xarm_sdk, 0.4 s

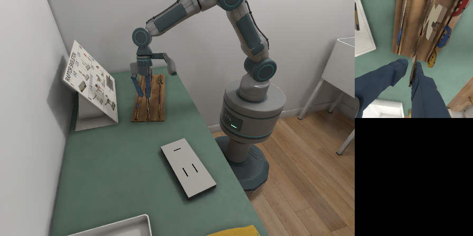R 609 -168 119, 18 27 -95, -84 54 0, 14. Camera 923 532 649, -43 -61 -66, -82 57 0
arm.set_servo_cartesian([608.8, -167.7, 119.5, -179.9, 18.9, -122.5])
arm.set_gripper_position(132)

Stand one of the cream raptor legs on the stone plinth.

arm.set_servo_cartesian([608.9, -167.8, 119.1, -179.9, 18.9, -122.5])
arm.set_gripper_position(0)
